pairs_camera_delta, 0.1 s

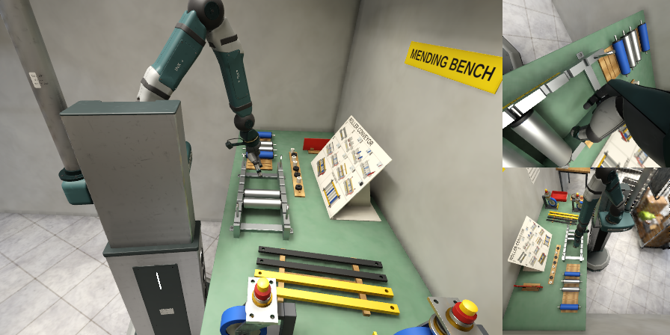R 36 25 1037, 34 94 4, 4 -6 100, 27, tips 15 18 124, 15 76 126, 7 44 74. Base. Camera 654, 2 -86 -52

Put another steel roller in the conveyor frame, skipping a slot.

position x=+5 y=-30 z=+48 rotation rx=+3.5 ry=+0.4 rz=-0.5 thumb thumb_x=+0 thumb_y=+0 thumb_z=+0 index index_x=+0 index_y=+0 index_z=+0 middle middle_x=+0 middle_y=+0 middle_z=-1 | base forward=+0 left=+0 turn_left=+0.0
